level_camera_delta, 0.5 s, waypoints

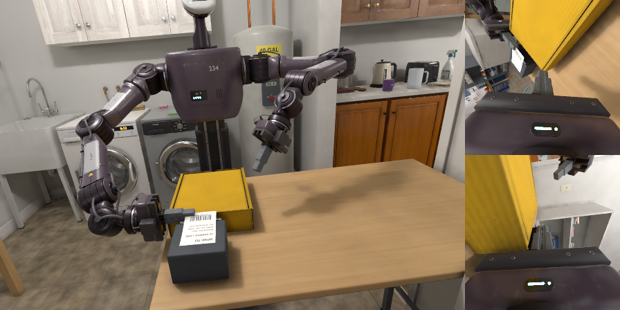R -136 356 554, 100 0 3, 0 -100 -3, 0. L 46 291 667, -51 72 -47, 64 68 35, 0. Base. Camera 436, -3 35 94, 100 8 0

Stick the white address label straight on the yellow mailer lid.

R500489499513499500500 L500500500500500500501 B500500500
